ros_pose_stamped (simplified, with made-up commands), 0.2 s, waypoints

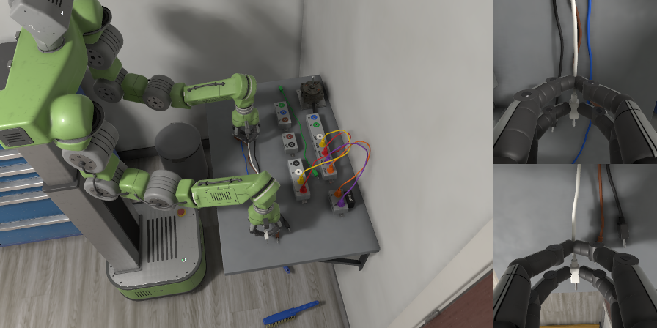R 511 -337 54, 1 1 -100, 100 -1 1, 0, tips 18 -6 144, 18 4 143, -18 11 146, -18 -11 146. L 507 39 53, 1 -1 -100, -100 6 -1, 0, tips 18 4 147, 18 -6 147, -18 -12 145, -18 10 145. Base. Camera 440 -899 1246, 3 56 -82, 99 -14 -6
right_pose: {position: {x: 0.5107, y: -0.3366, z: 0.0543}, orientation: {x: 0.712, y: 0.702, z: 0.007, w: 0.002}}
right_gripper: {position: 0.0000}
right_thumb: {thumb_x: 0.0185, thumb_y: -0.0064, thumb_z: 0.1443}
right_index: {index_x: 0.0184, index_y: 0.0039, index_z: 0.1431}
right_middle: {middle_x: -0.0184, middle_y: 0.0107, middle_z: 0.1456}
right_ring: {ring_x: -0.0184, ring_y: -0.0112, ring_z: 0.1456}
left_pose: {position: {x: 0.5072, y: 0.0392, z: 0.0534}, orientation: {x: 0.687, y: -0.726, z: 0.006, w: 0.001}}
left_gripper: {position: 0.0000}
left_thumb: {thumb_x: 0.0178, thumb_y: 0.0041, thumb_z: 0.1470}
left_index: {index_x: 0.0184, index_y: -0.0057, index_z: 0.1466}
left_middle: {middle_x: -0.0184, middle_y: -0.0116, middle_z: 0.1450}
left_ring: {ring_x: -0.0184, ring_y: 0.0105, ring_z: 0.1452}
base: {forward: 0.0000, left: 0.0000, turn_left: 0.000}

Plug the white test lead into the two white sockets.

right_pose: {position: {x: 0.5154, y: -0.3249, z: 0.0684}, orientation: {x: 0.744, y: 0.666, z: 0.055, w: 0.005}}
right_thumb: {thumb_x: 0.0185, thumb_y: 0.0106, thumb_z: 0.1350}
right_index: {index_x: 0.0184, index_y: -0.0193, index_z: 0.1287}
right_middle: {middle_x: -0.0184, middle_y: -0.0212, middle_z: 0.1273}
right_ring: {ring_x: -0.0184, ring_y: 0.0218, ring_z: 0.1265}
left_pose: {position: {x: 0.5148, y: 0.0255, z: 0.0758}, orientation: {x: 0.705, y: -0.707, z: 0.052, w: 0.016}}
left_thumb: {thumb_x: 0.0181, thumb_y: -0.0212, thumb_z: 0.1313}
left_index: {index_x: 0.0184, index_y: 0.0283, index_z: 0.1233}
left_middle: {middle_x: -0.0184, middle_y: 0.0182, middle_z: 0.1281}
left_ring: {ring_x: -0.0184, ring_y: -0.0193, ring_z: 0.1273}
base: {forward: 0.0000, left: 0.0001, turn_left: 0.000}
